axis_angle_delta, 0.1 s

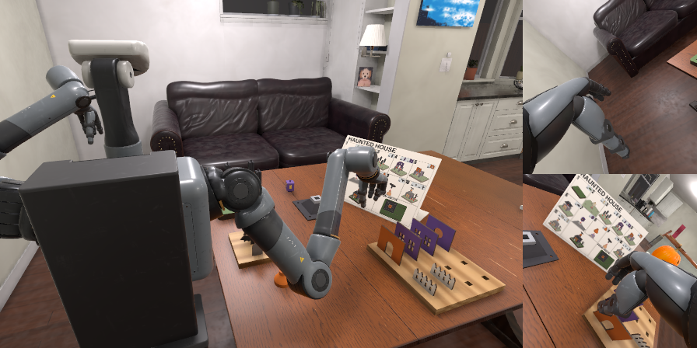R 167 -693 195, 4 -9 -99, 42 -90 10, 44, tips 17 16 124, 26 77 124, 6 77 125, -13 40 67. L 583 167 371, 0 0 -100, -100 0 0, 96, tips 17 13 122, 29 -106 123, 6 -107 125, -18 -107 121. Base. Camera -521 -87 673, 86 -29 -42, -31 -95 1

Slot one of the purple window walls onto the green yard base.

right position: -3.2 -4.2 -0.7; rotation: -0.10 -0.03 -0.99 5.5; gripper: 4.4; thumb: 0.0 0.0 0.0; index: 0.0 0.0 0.0; middle: 0.0 -0.1 0.0; ring: 0.0 0.0 -0.1
left position: 0.0 0.0 0.0
base: 0.0 0.0 0.0
